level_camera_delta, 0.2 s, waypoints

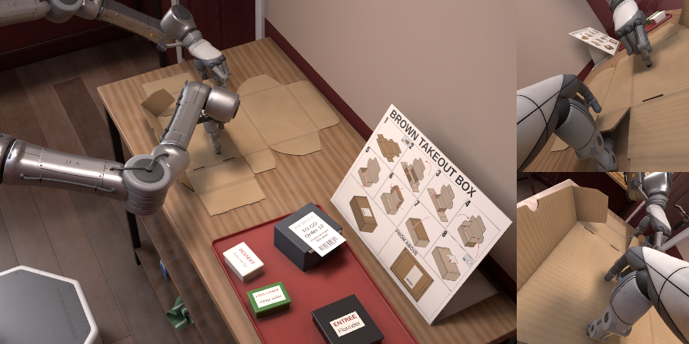R -138 1315 1467, 2 100 1, -28 0 96, 51, tips 11 6 134, 14 99 135, 7 47 79, -11 44 69. L -134 1315 1695, 26 93 -24, -68 36 64, 30, tips 14 -19 122, 16 -83 123, 7 -47 80, -11 -44 71. Base. Camera 1333, -1 70 71, 100 1 0

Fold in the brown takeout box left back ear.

R497524495499500502507t499494500i503503500m500500500r500500499 L511476479500500500501t500500500i500500500m500500500r500500500
